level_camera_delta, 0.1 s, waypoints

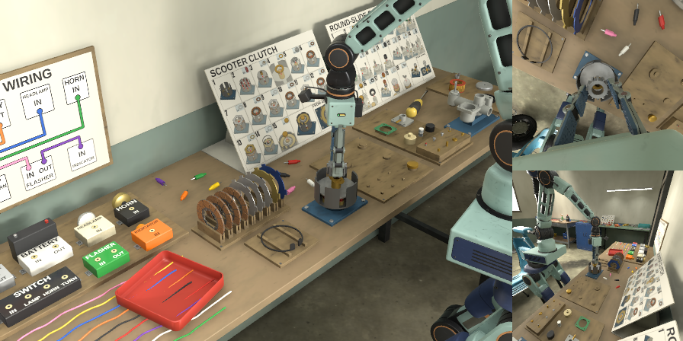R 174 826 1350, -1 100 0, 2 0 100, 47. Base. Camera 1778, -1 53 85, 100 2 0

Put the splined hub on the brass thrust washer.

R500506500500501499492 B501500500
